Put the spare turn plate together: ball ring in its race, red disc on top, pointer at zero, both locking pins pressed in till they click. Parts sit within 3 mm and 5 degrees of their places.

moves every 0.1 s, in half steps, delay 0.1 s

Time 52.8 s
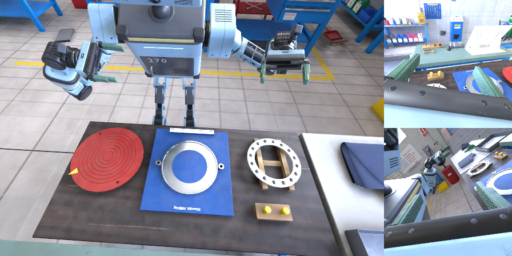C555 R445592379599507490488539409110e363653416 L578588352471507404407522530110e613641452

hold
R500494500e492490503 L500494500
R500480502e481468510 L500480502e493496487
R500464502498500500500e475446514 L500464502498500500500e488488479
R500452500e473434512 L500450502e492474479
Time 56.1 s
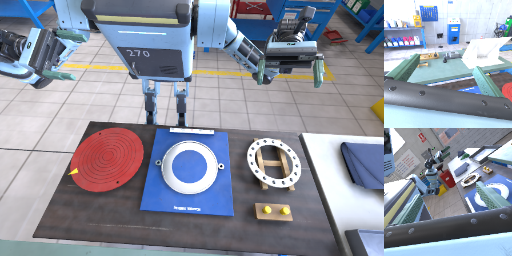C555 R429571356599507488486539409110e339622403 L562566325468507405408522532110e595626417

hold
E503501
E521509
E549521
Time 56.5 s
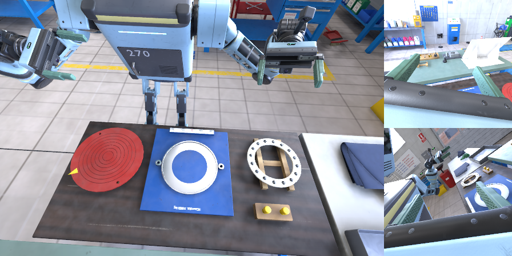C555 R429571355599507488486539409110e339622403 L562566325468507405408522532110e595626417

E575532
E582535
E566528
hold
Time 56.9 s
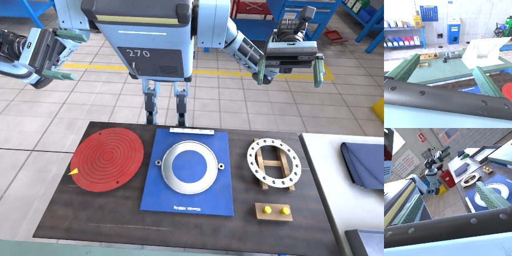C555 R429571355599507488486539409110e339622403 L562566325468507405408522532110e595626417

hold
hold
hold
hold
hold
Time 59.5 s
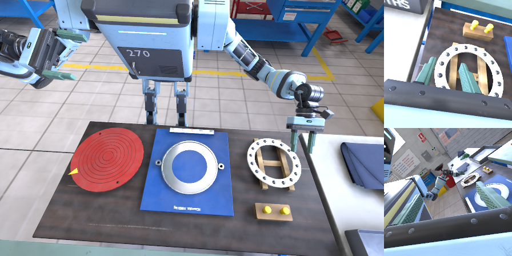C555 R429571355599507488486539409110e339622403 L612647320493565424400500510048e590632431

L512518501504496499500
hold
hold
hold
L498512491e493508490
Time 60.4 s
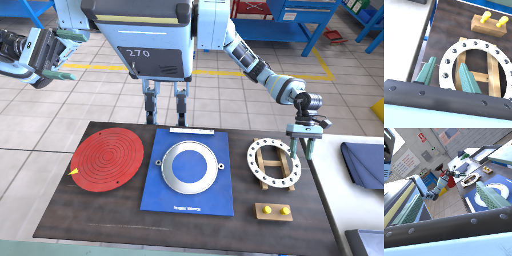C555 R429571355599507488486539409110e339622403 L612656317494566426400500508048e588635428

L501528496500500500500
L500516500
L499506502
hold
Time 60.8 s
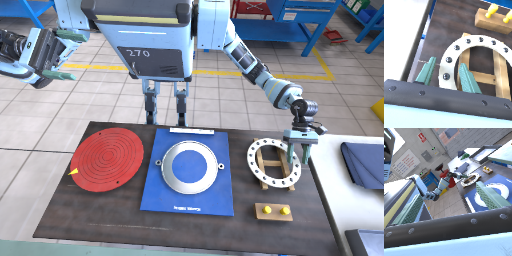C555 R429571355599507488486539409110e339622403 L612661316494566425400499508048e587636428

hold
L500500500500500500460
L500500500500500500460
L500500500500500500460
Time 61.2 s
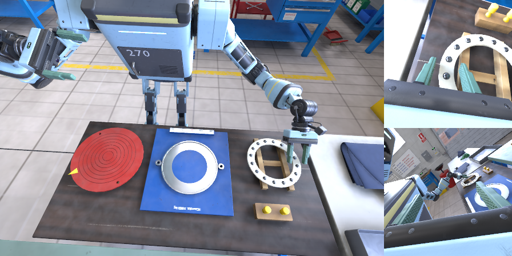C555 R429571355599507488486539409110e339622403 L612661316494566425400500508034e587636428

L500500500500500500466
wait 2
L500498500
L500484500
L496468499
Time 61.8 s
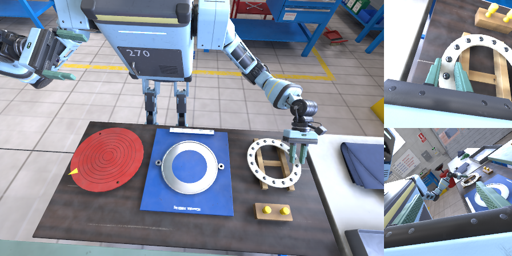C555 R429571355599507488486539409110e339622403 L612661316494566426400500507028e587635428

L474452495499504502500
L450450492499510504500
L420466488499516502500e498504493
L396488485499520502500
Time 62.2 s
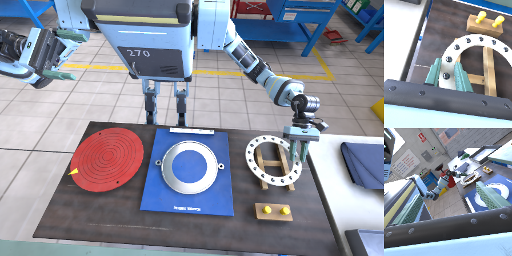C555 R429571355599507488486539409110e339622403 L605652315491566426401500512028e589634427

L385498482499522502500
L385498482499522504500
L386498484501522504500
L386498484501522504500e485514473
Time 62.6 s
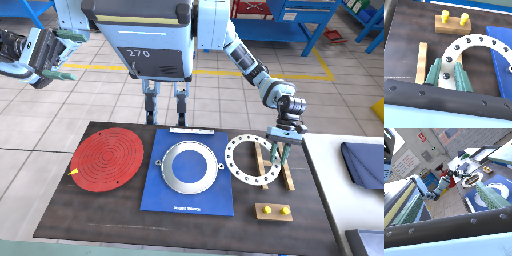C555 R429571355599507488486539409110e339622402 L581651311480567428404500528028e586636424

L387498482499522502500e480516467
L386500484499522502500e479516463
L386498484499522502500e480514461
L388498485501522504500e477514456
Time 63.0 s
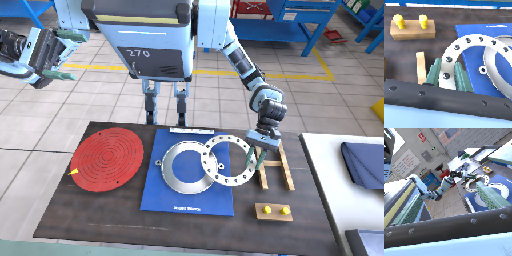C555 R429571355599507488486539409110e339622402 L556651307468567432410501543028e582640416

L396502485501520504500e471516456
L404510487501516502500
L414516488499510502500
L426522489
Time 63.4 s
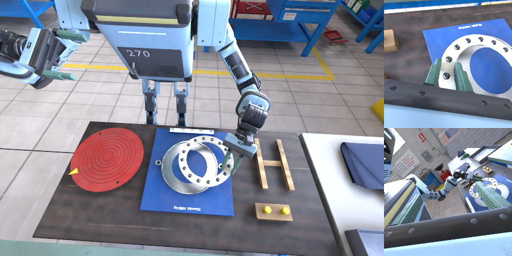C555 R429571355599507488486539409110e339622402 L534653304460567437416501555028e575644408

L446520493501502504500
L464514496
L482506499
L494502500
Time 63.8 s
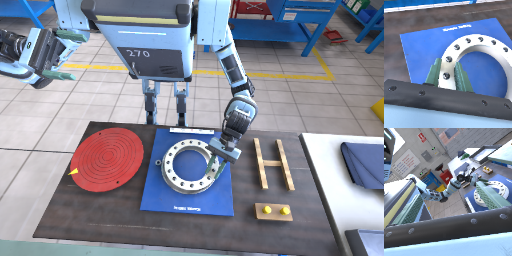C555 R429571355599507488486539409110e339622402 L523657302458566438417501556028e570646406

hold
hold
L498506501
L495512503
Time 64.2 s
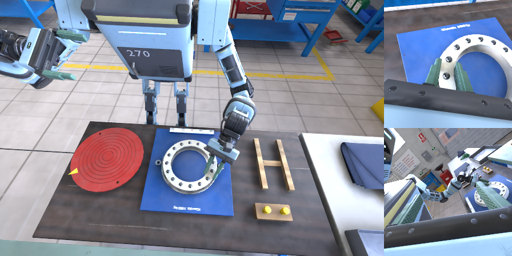C555 R429571355599507488486539409110e339622402 L523657302458566438417500556028e570647406

L497516503
L499514502
L500510500
L500502500
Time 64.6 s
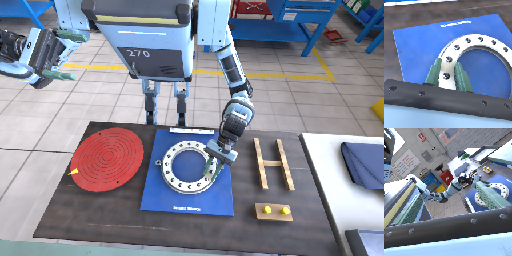C555 R429571355599507488486539409110e339622402 L522661302458566438417501556028e569647407

hold
hold
hold
L500498500501500498510
L500500500501500498508
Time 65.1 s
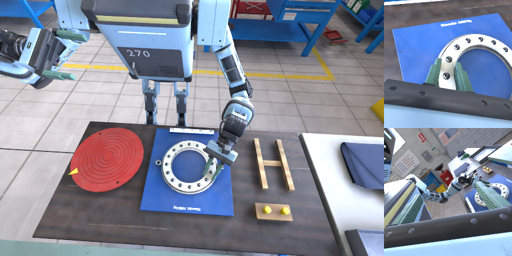C555 R429571355599507488486539409110e339622402 L522661302459566438417501556028e569647407

hold
hold
R499502498 L500498500
R494514492496496505500 L500484500
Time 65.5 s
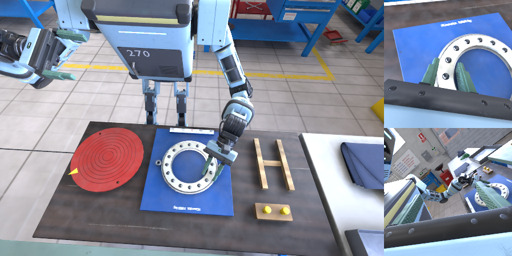C555 R429571355599507488486539409110e339622402 L522661302459567438417501556036e569647407

R488530482493490510500 L498466501
R480552467489482516500 L490448507502502501500
R471570456485476523500 L475436516503504497500
R465584448482474528500 L450444529506508493500
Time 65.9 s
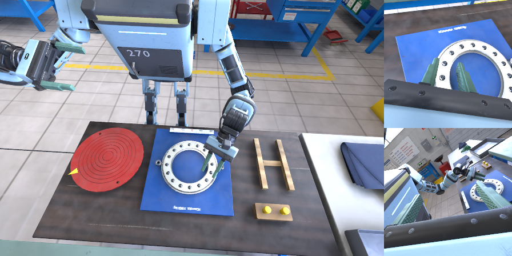C555 R425582349598518499493530405110e342623399 L520650304459567439418501557036e571645403

R461588445479472529500 L427464546510510493500e476502468
R460590443479472529500 L413484556513510491500
R460592443481472532500 L409496557511510491500
R460592443481472532500 L409502557511512491500
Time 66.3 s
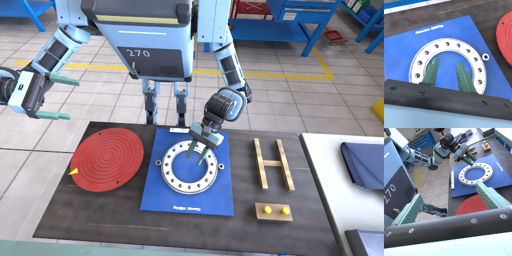C555 R417602337590540515509516402110e346620390 L502645315459575447422502563036e564646396

R461590441479472531500e515470456 L411504558511512491500
R461590441479472529500e503454459 L411502558511512491500
R459590440479474529500e503448459 L409500557510512493500e461496456
R457590440479474531500e510452457 L409502557512512493500e479478442
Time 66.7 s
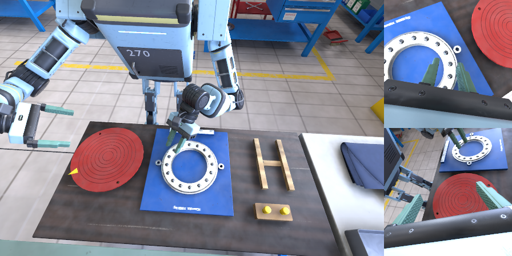C555 R408622324575561526528506404110e348612381 L483646328460581457428502570036e554647389

R457590438479472531500e519454455 L411506558513512491500e482468432
R457590438479472531500e530460454 L413514558513512491500e474466432
R455590437479474531500e540474455 L413522556513512491500e466466436
R459584439479474529500 L418528554511512491500e465464442
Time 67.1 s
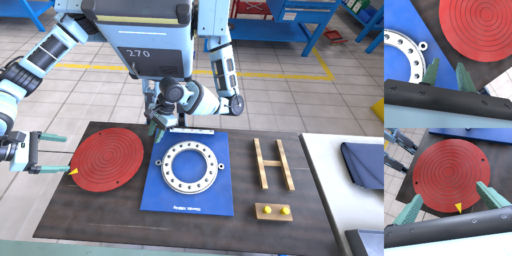C555 R398641311552580529548501412110e354604371 L464648341463587467435501576036e549640375

R465578442480476527500 L429532546510510493500e467466449
R473560455483482522500 L448530535509508496500e471482471
R482540470489488516500 L466522524507506498500e476498491
R492518483 L482510512
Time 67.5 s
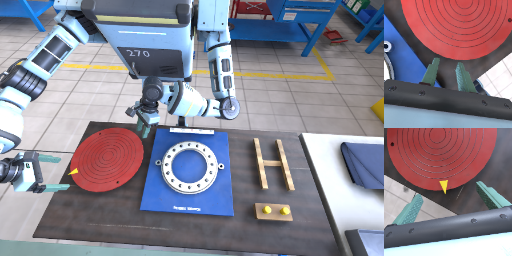C555 R391654302535590527560501420110e364601364 L452654349466590474439500580036e542636368

R499508496497498503500
L500502500500500500500
hold
L500502500500500500540
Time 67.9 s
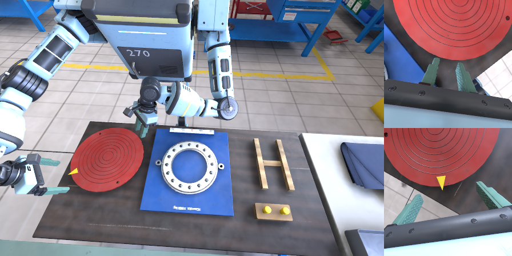C555 R391655301533591526561501421110e364601363 L451655349466591475440500580036e541636368

R504508501 L499506498500500500540
R505518504 L499514496500500500540
R507528506499502498500 L499522496500500500540
R507532506 L500528494500500500540
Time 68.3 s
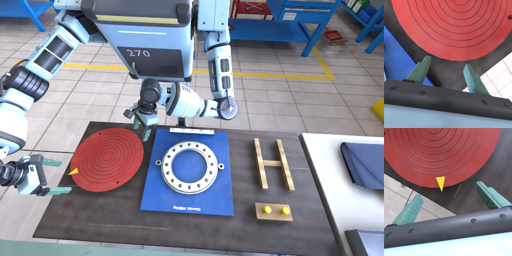C555 R392659302534591525560500420110e364603364 L451658348466591475440500580083e542637369

R503532505500500500500 L499528496500500500527
R501530502 L500526500
R500526500 L500524500
R501520498 L500518500
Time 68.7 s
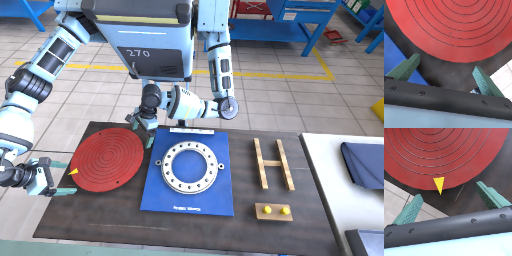C555 R392665303534591525560500420110e365606365 L451664348466591475440500580110e543639371

R500512500 L500510500
hold
R500500500
hold
R502500501 L498500499
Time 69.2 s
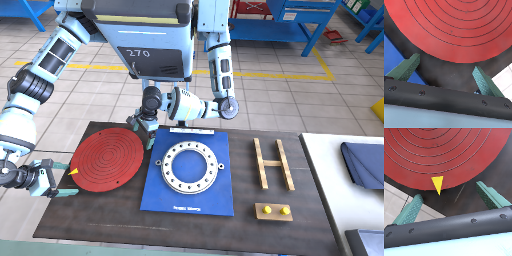C555 R392666303534591525560500420110e366606365 L451665348466591475440500580110e543639371

R505500505 L493500496
R512500510 L488498490
R515500513 L485498487
R517500513 L483500487
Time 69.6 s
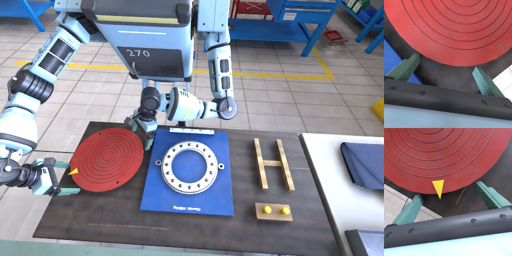C555 R395666304534591525560500420110e364608366 L449665346466591475440500580110e541639370

R517500513 L483500487
R521498514 L480496484
R523488513 L478486483
R525476513 L480472484
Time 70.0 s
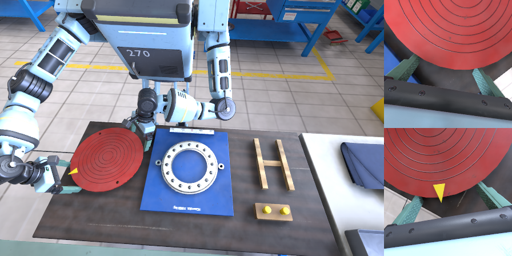C555 R394666305532592523559500419110e362608368 L448665346469592477440499580110e539638369

R528456512 L482450482
R532442513504500493500 L489432480491500508500
R545440519504506493500 L511430474491508510500
R561450526504516493500 L537442465491516510500
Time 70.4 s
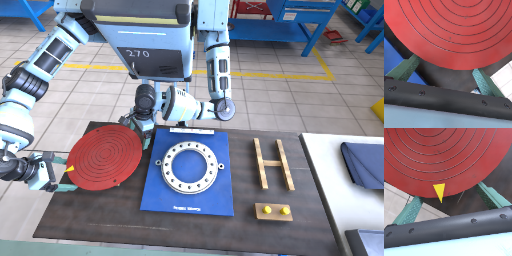C555 R395658306532592522556500417110e359606368 L451657345469593479443499582110e540635366

R579466531505524491500 L561458453491524510500
R590480534505530491500 L575472449493530509500
R596488536503532490500 L577478447493532509500
R598486534503532490500 L575480449493532510500
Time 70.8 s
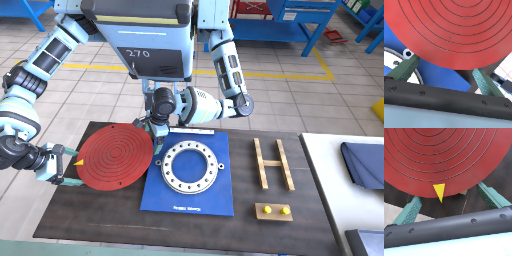C555 R407656310535592514536500407110e355609373 L470654336465593488464499593110e560627366

R600486535503532490500 L571482449493532510500
R603484533501532490500 L568482451493532510500
R605484534501532490500 L566482452493532509500
R607482533501532490500 L563484454493534509500
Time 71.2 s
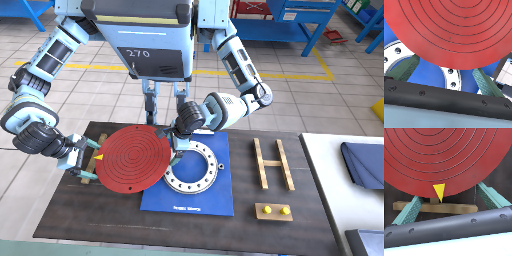C555 R423656317538593504511500401110e355613375 L490654325462592497488498599110e574619370

R609482533499534489500 L559484454495534509500
R610482531499534489500 L556484456495534509500
R612482530499534489500 L551484458495534509500
R613482528499534489500e554532484 L549486458495536509500
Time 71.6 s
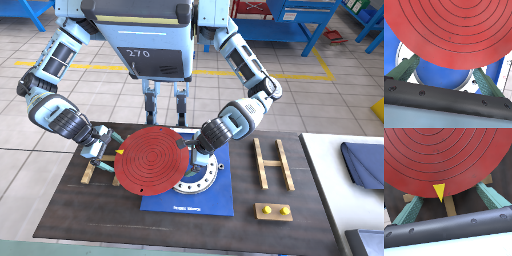C555 R441656323537593494486499401110e360618374 L507654315462592507514498599110e578614370

R615482527499536489500 L546486461497536510500
R616482523499536489500 L544488463497536510500
R615482518497534489500 L540492468497534510500
R612488515497532489500 L535500472498534508500
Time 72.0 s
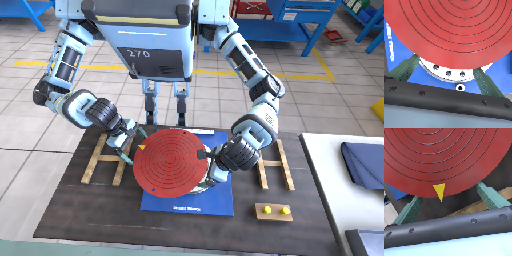C555 R460657330534593484462499408110e374624371 L523654305464592517538498593110e576609365

R601494510498528487500 L525508478498530508500
R588496504496524486500 L516508486499526510500
R571494499495520488500 L504506493499520510500
R556488493495514488500 L494502500500516508500
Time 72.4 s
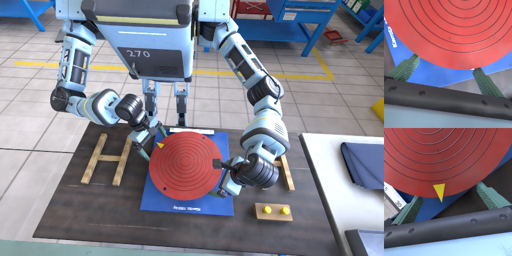C555 R475661334531593479448498415110e387628369 L532657299467592522552498586110e573607361

R538484490 L483498508
hold
hold
hold
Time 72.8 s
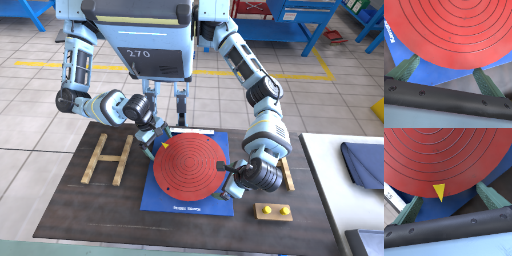C555 R477662334531593479446499416110e389628369 L534658298468592522553498585110e572607361

hold
R524484488 L472498511
R524492488 L473506513
R524496488 L473510513
R522492488 L473508513
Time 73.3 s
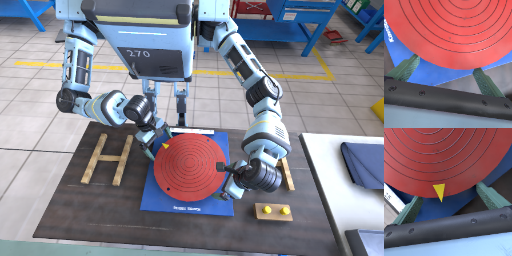C555 R478664334531593479446499416110e389629370 L534661298468592522553498585110e572608361

R522496488 L471508513
R520500489 L471508513
R510502494496506491500 L481502507
R499500502 L492494500
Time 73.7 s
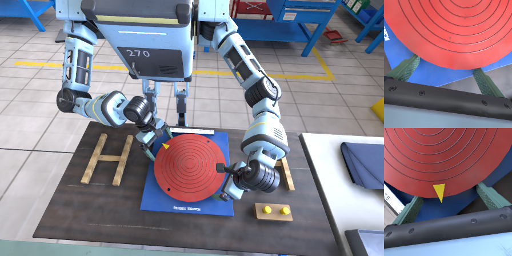C555 R478664334533592478446499416110e388630371 L534663298468592522553499585110e571609361

R487492509 L504486493
R478484512499502498500 L518478488
R476474504501494498500 L524472496499496502500
R478468490501486498500 L522470510499486502500
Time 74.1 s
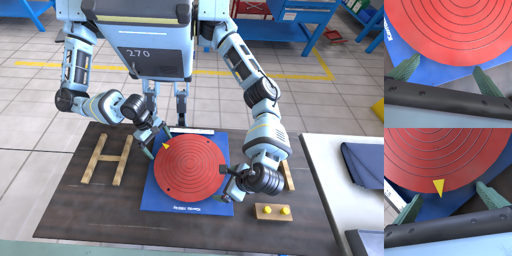C555 R475662336535591477445500416110e384630372 L536660296465591523555500584110e571607360

R480478474500476500500 L522478525499474502500
R479492463500468500500 L523492538500468500500
R482498455500464500500 L518500545500464500500
R484498454500464500500 L516500546500464500500
